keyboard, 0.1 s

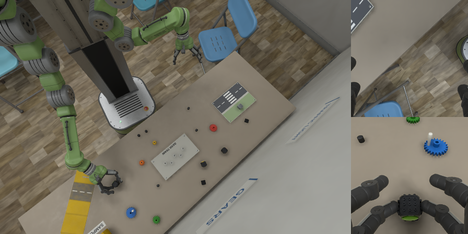R -298 1103 -46, 65 60 -48, -59 0 -81, 50, tips 18 -33 147, 18 33 147, -18 22 145, -18 -22 145. L 87 950 626, 21 94 -26, -97 23 5, 126, tips 18 74 147, 18 -74 147, -18 -74 147, -18 74 147. Base. Camera 1163, 2 96 29, 100 -2 0

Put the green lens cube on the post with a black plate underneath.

R> f3
